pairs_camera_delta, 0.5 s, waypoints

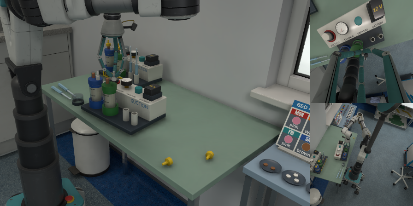R -152 -110 1138, -3 90 43, -9 43 -90, 4, tips 0 -4 199, 9 6 199, -9 6 199. Base. Camera 1394, 3 -90 -44

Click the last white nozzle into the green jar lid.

position x=-9 y=-3 z=+6 rotation rx=+0.0 ry=+2.9 rz=+1.5 grip=-4 thumb thumb_x=+0 thumb_y=+9 thumb_z=-3 index index_x=-15 index_y=-7 index_z=-6 middle middle_x=+15 middle_y=-8 middle_z=-6 | base forward=+0 left=+0 turn_left=+0.0
